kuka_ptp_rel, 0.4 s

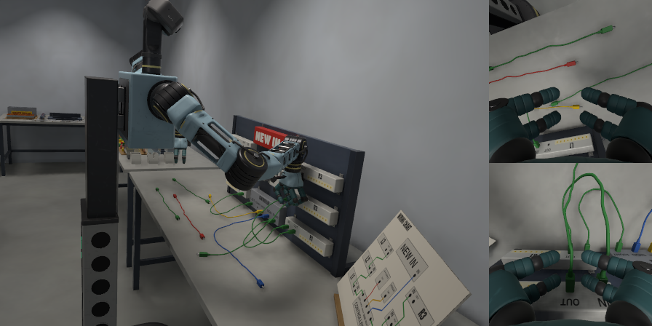R joints 42 41 -45 94 55 -98 -56, 499 -239 175, 3 0 -100, -4 100 0, 25, tips 19 -20 109, 19 21 109, -19 22 109, -19 -21 109. L joints -6 121 -39 130 89 -36 -75, 284 407 172, 2 -1 -100, 29 96 -1, 24, tips 19 20 109, 19 -20 109, -19 -20 109, -19 20 109. Torso joints 806. Base. Camera -184 -1214 589, 44 87 -22, 90 -43 9

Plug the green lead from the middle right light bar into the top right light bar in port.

R: PTP_REL {A1 -7.69, A2 11.00, A3 1.19, A4 18.15, A5 4.65, A6 1.27, A7 -7.49}
R: GRIP(23.8)
R: SET_middle({middle_x 0.0, middle_y -1.1, middle_z 0.4})
L: GRIP(24.2)
